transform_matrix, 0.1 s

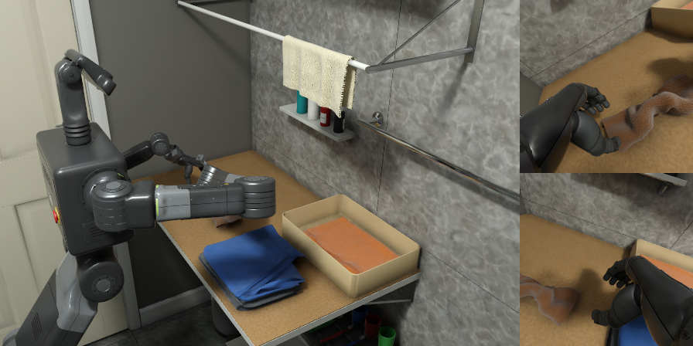R 462 55 947, 11 40 -91, 99 1 12, 56, tips 15 12 125, 21 83 126, 4 82 126, -12 83 121, -28 85 109. L 449 323 883, 10 -22 -97, -100 0 -10, 55, tips 15 -12 124, 21 -82 125, 4 -82 125, -12 -83 121, -28 -85 109. Base. Camera -187 -1241 1806, 44 77 -46, 87 -50 -1
right matrix: -0.056 0.992 0.110 0.462 0.915 0.007 0.403 0.055 0.399 0.124 -0.909 0.947; gripper: 0.056; thumb: 0.015 0.012 0.125; index: 0.021 0.083 0.126; middle: 0.004 0.082 0.126; ring: -0.012 0.083 0.121; little: -0.028 0.085 0.109
left matrix: -0.020 -0.995 0.096 0.449 -0.975 -0.002 -0.221 0.323 0.221 -0.098 -0.970 0.883; gripper: 0.055; thumb: 0.015 -0.012 0.124; index: 0.021 -0.082 0.125; middle: 0.004 -0.082 0.125; ring: -0.012 -0.083 0.121; little: -0.028 -0.085 0.109
base: 0.000 0.000 0.000

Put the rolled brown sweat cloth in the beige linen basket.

right matrix: -0.043 0.994 0.099 0.456 0.939 0.006 0.344 0.085 0.341 0.108 -0.934 0.924; thumb: 0.015 0.011 0.125; little: -0.028 0.084 0.109
left matrix: -0.019 -0.996 0.090 0.447 -0.975 -0.002 -0.223 0.322 0.223 -0.092 -0.971 0.879; gripper: 0.056; middle: 0.004 -0.083 0.125; little: -0.028 -0.084 0.109
